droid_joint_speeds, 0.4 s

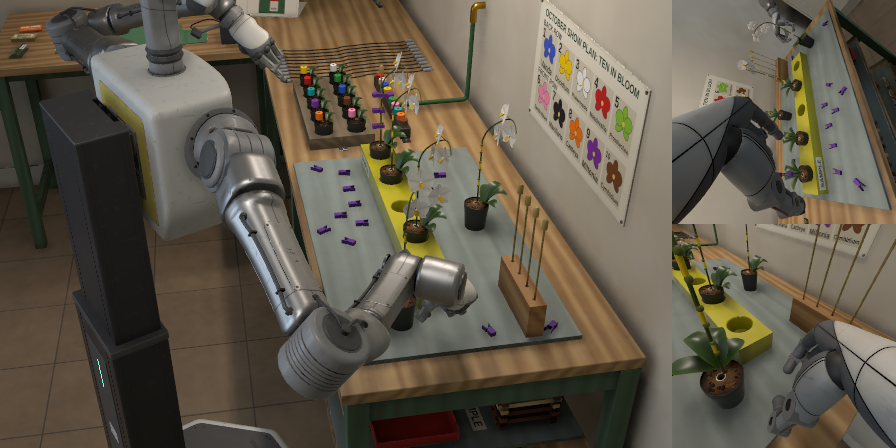R joints -23 71 -8 133 59 -38 39, 402 -364 98, -9 44 -89, 99 10 -5, 19, tips 16 25 122, 18 74 123, 7 48 81, -11 43 71. L joints -13 83 27 137 104 -58 -55, 463 381 332, 50 5 -86, -9 100 0, 55, tips 11 -2 134, 16 -100 135, 7 -47 80, -11 -44 71. Torso joints 810. Base. Camera -464 -1378 1163, 45 71 -54, 84 -54 -2

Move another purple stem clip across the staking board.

[0.57, 0.36, -0.36, -0.24, 0.92, -0.03, -1.43, 0.85, 0.001, 0.004, -0.001, 0.002, -0.014, -0.005, 0.000, -0.002, -0.006, 0.000, -0.001, -0.004, -0.01, -0.01, 0.00, 0.01, -0.01, 0.00, 0.00, 0.47, 0.000, 0.000, 0.000, 0.000, 0.000, 0.000, 0.000, 0.000, 0.000, 0.000, 0.000, 0.000, 0.004, 0.000, 0.000, 0.000]
